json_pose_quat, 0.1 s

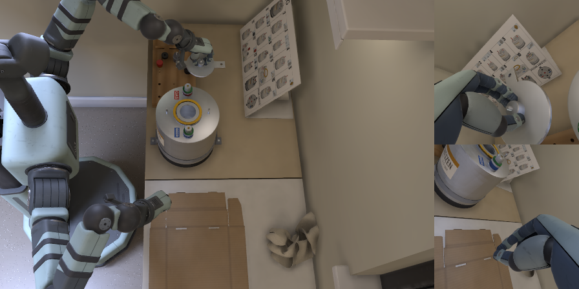R 360 -265 1048, 0 0 -100, 83 56 0, 0, tips 13 37 104, 14 46 105, 5 37 57, -8 35 50. L 543 191 1078, 0 1 -100, -98 -22 0, 17, tips 13 -24 104, 20 -53 105, 6 -54 105, -8 -36 47. Base. Camera 372 -599 2264, 14 38 -91, 99 -14 9
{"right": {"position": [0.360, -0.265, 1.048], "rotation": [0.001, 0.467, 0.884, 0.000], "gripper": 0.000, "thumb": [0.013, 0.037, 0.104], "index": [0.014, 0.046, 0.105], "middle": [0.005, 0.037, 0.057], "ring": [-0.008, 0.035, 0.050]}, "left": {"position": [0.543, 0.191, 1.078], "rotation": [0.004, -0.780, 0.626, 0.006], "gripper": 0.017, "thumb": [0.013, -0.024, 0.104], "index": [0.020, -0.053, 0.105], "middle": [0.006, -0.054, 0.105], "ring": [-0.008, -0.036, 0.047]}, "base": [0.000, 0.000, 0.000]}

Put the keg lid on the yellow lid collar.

{"right": {"thumb": [0.013, 0.039, 0.103], "index": [0.014, 0.044, 0.104]}, "left": {"position": [0.524, 0.143, 1.080], "rotation": [0.003, -0.781, 0.625, 0.007], "gripper": 0.002, "thumb": [0.014, -0.041, 0.098], "index": [0.019, -0.044, 0.102], "middle": [0.005, -0.044, 0.101], "ring": [-0.008, -0.035, 0.048]}}
